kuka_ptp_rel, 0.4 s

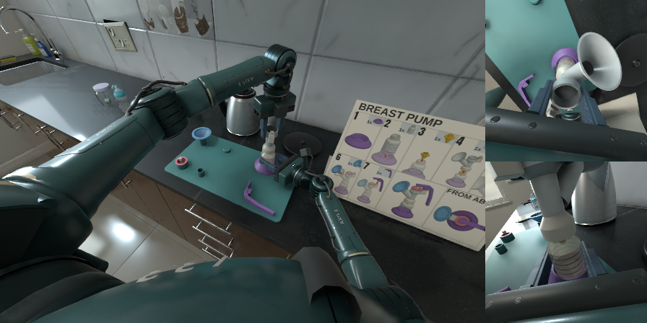R joints 29 -4 -25 59 -90 38 -85, 590 96 54, 48 87 -12, 88 -48 0, 47. L joints 81 13 -71 56 -106 99 83, 590 98 168, -1 -1 -100, 67 -74 0, 43. Torso joints 460. Base. Head 19 46. Camera 105 26 529, 66 23 -72, 33 -95 0

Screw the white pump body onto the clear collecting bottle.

R: GRIP(37.1)
L: PTP_REL {A1 1.49, A2 0.12, A3 -3.01, A4 -0.19, A5 2.17, A6 -1.09, A7 -40.82}
L: GRIP(33.0)
